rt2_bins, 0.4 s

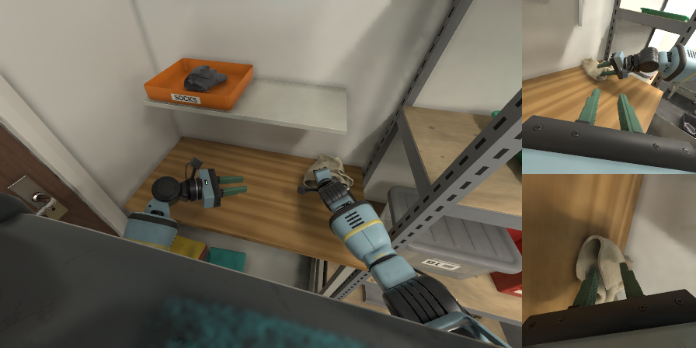R 665 -54 841, 82 18 -54, 43 43 79, 36. L 469 187 952, 55 -80 -23, -83 -56 -1, 30. Base. Head 15 47. Camera 85 21 1443, 66 18 -73, 26 -97 0

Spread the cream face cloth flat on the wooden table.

0 136 130 123 128 128 128 172 128 128 128 128 128 128 185 128 128 128 128 128
